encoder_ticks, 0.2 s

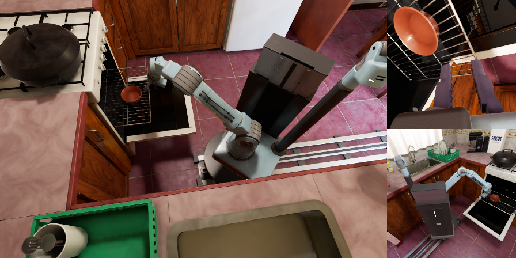R joints 70 47 -35 89 41 50 11, 77 -633 652, 14 -33 -93, -42 84 -36, 24. Torso joints 223. Camera 588 20 1626, -39 -25 -89, -58 81 2
2840,2577,1647,3056,2511,2617,2169,24,223

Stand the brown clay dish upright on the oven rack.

done
